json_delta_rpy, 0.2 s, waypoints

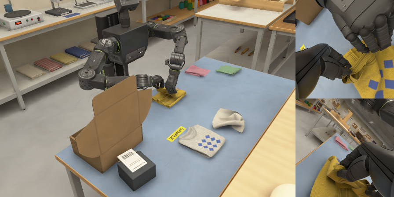R 418 -119 77, 0 44 -90, 0 90 44, 0, tips 13 28 105, 20 41 105, 2 39 106, -11 38 103, -23 40 92. L 516 -119 78, 0 36 -93, 1 93 36, 0, tips 14 -36 105, 19 -47 107, 4 -45 106, -11 -38 102, -23 -40 92. Base. Camera 1276 -1188 882, -56 63 -55, 76 65 -4

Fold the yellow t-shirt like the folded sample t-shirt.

{"right": {"position": {"x": -0.4, "y": -21.3, "z": -34.0}, "rotation": {"roll": 4.2, "pitch": -0.1, "yaw": -0.1}, "thumb": {"thumb_x": 2.7, "thumb_y": 24.1, "thumb_z": -9.9}, "index": {"index_x": -3.4, "index_y": -12.2, "index_z": -5.5}, "middle": {"middle_x": 1.9, "middle_y": -7.2, "middle_z": -3.8}, "ring": {"ring_x": 0.1, "ring_y": 0.6, "ring_z": -0.1}, "little": {"little_x": 0.1, "little_y": 0.3, "little_z": -0.1}}, "left": {"position": {"x": -0.4, "y": -21.3, "z": -34.0}, "rotation": {"roll": 3.5, "pitch": -0.7, "yaw": 0.0}, "thumb": {"thumb_x": 1.9, "thumb_y": -23.3, "thumb_z": -10.6}, "index": {"index_x": -2.8, "index_y": 15.2, "index_z": -6.2}, "middle": {"middle_x": 0.1, "middle_y": 6.1, "middle_z": -3.0}, "ring": {"ring_x": 0.0, "ring_y": -0.6, "ring_z": -0.1}, "little": {"little_x": -0.6, "little_y": -0.1, "little_z": -0.1}}, "base": {"forward": -0.3, "left": 0.0, "turn_left": 0.0}}
